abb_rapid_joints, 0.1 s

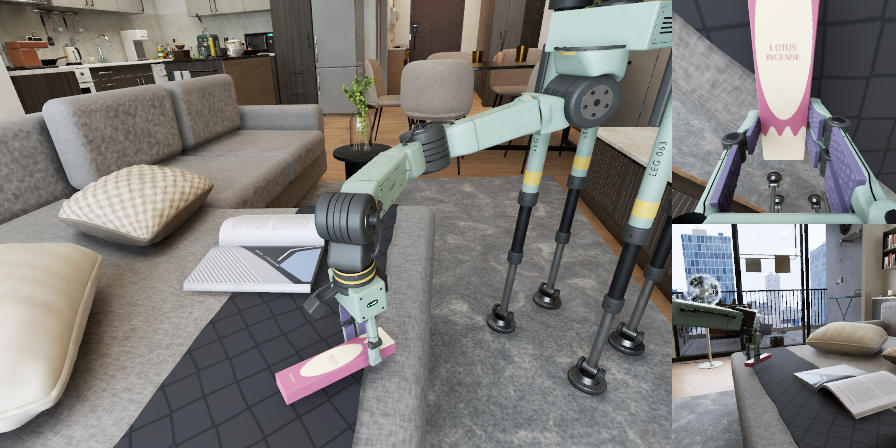R joints 24 77 -82 62 -102 96 38, 846 72 492, -10 0 -99, -2 -100 0, 44. Torso joints 396. Camera 1099 457 945, -43 -79 -44, -86 50 -5
MoveAbsJ [24.3,77.1,-81.6,61.7,-101.9,95.9,37.9], vmax, fine, tool0;
g_MoveTo 43.6;
Set_torso [396.0];

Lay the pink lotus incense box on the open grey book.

MoveAbsJ [28.7,77.6,-80.3,64.2,-101.8,98.0,39.6], vmax, fine, tool0;
g_MoveTo 34.1;
Set_torso [395.0];
